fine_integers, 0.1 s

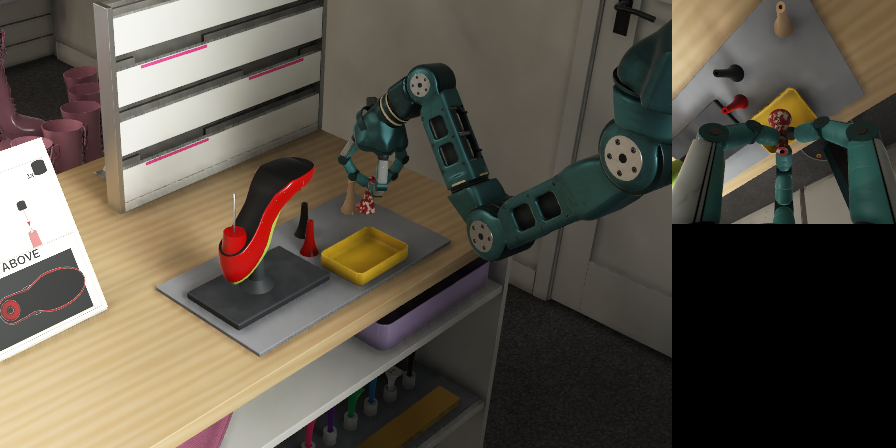R 556 -208 1041, 9 -4 -100, -99 -8 -9, 16, tips 0 -14 136, 19 11 137, -12 7 136. Base. Camera -67 1321 1955, 35 -78 -52, -90 -44 5
55624,-20760,104079,-22790,21063,-1441,1647,0,-1439,13609,1887,1090,13680,-1163,671,13612,0,0,0

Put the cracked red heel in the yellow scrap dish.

55518,-20867,101120,-22574,21785,-254,149,0,-1045,13420,1138,590,13181,-611,320,13215,0,0,0
